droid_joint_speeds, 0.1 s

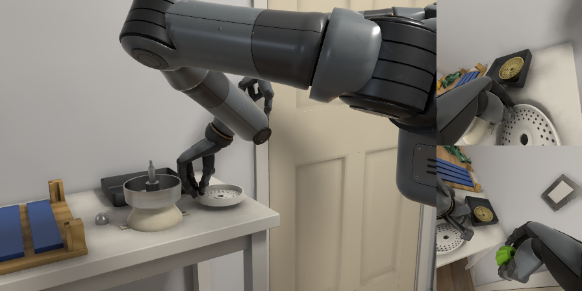R joints 95 56 -81 86 -90 55 -155, 619 -19 187, 0 0 -100, 88 48 0, 42, tips 17 18 124, 26 76 125, 6 76 124, -14 43 56. L joints 94 61 -109 115 55 -74 124, 594 175 31, -1 -1 -100, -78 -62 1, 0, tips 16 -42 123, 24 -54 124, 6 -54 125, -13 -48 120. Torso joints 616. Base. Camera -193 646 344, 81 -54 -22, -57 -82 -4

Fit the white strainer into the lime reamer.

[-0.01, -0.01, -0.01, -0.01, -0.01, -0.01, 0.00, 0.72, 0.000, 0.000, 0.000, 0.000, 0.000, 0.000, 0.000, 0.000, 0.000, 0.000, 0.000, 0.000, 0.38, 0.23, 0.15, 0.13, 0.50, -0.28, -0.13, 1.00, 0.000, 0.000, 0.000, 0.000, 0.000, 0.000, 0.000, 0.000, 0.000, 0.001, -0.010, 0.003, 0.006, 0.000, 0.000, 0.00]
